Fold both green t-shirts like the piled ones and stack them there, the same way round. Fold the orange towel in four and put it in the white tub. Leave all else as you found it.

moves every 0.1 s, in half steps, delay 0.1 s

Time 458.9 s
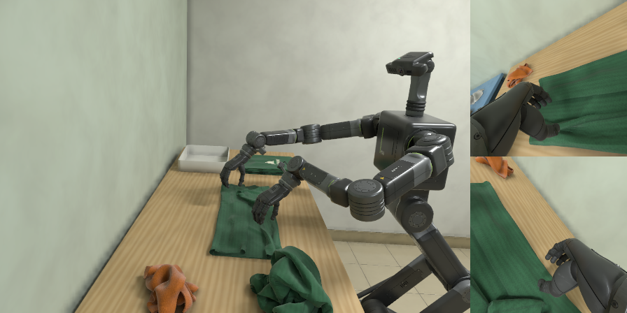C516 R506642617500600496410498457044t515517625i521576626m504577625r487578622l473580609e598592666 L536644546495600502592504538047t515484625i521422626m504422626r487422622l472420609e598596482

R516506461498468499500t501500500i501500500 L543502566502470501500t500495499i500503499m500502499
R516506459498468499500t500499500i501500500m500499500r500499500l500499500 L542502568502470501500t500499500i500501500m500501500l500501500e476520574
R516506459498466499500i500500499 L543502566502472501500t500495500i500503500m500502500e480518576
R516506461496466499500i499499500l500499500 L543502566502472501500t500501500i500499500m500499500l500501500e484520577
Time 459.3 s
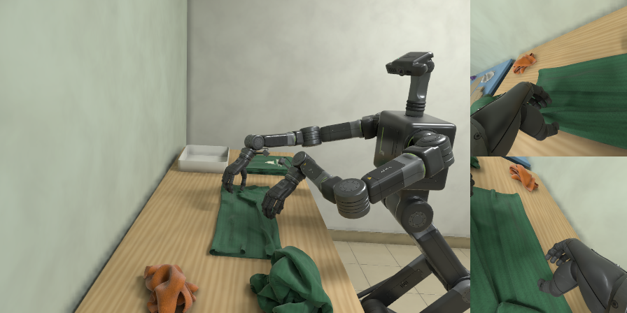C516 R509644609502600495422498437043t515518624i522576625m504576625r487577622l473579609e596594662 L544645560494600502582504557043t515482624i521424625m504424625r487423622l472421609e593601496

R516506461498466499500t500501500m500499500l500499500 L543504566503470499500i500501500m500501500l500501500e487516580
R515506463498470499500 L540504561503472499500e482494574
R510502476498482499500 L525500538500484500500e487484544
R506500489498492499500 L510498514500494500500e494490517
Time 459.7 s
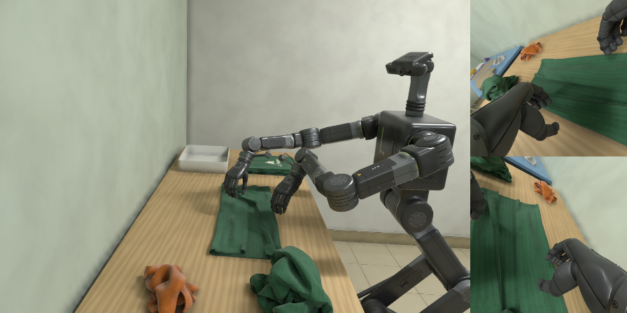C516 R512646601504600494439497421042t515518624i521575625m504575625r487576622l473578609e594595655 L552646573493600503569503572042t515482624i521425625m504424625r487423622l472422609e590603512

hold
hold
hold
hold
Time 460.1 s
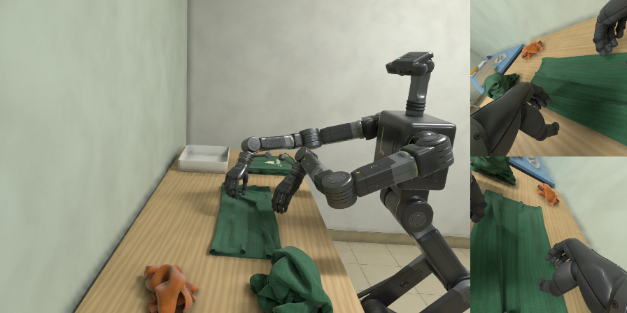C516 R512646600504600493440497420042t515518624i521575625m504575625r487576622l473578609e594595654 L553646574493600503568503573042t515482624i521425625m504425625r487423622l472422609e589602515

hold
R502498501
hold
R500498500
hold
R503498499
R503498499502500501500
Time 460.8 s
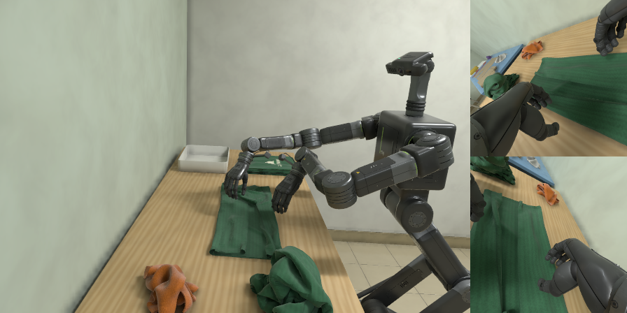C516 R512646601504600493440497420042t515518624i521575625m504575625r487576622l473578609e594595653 L553646574493600503568503573042t515482624i521425625m504425625r487423622l472422609e589602514

B501499503
R503496499 B505497513
B510495528
B516493543
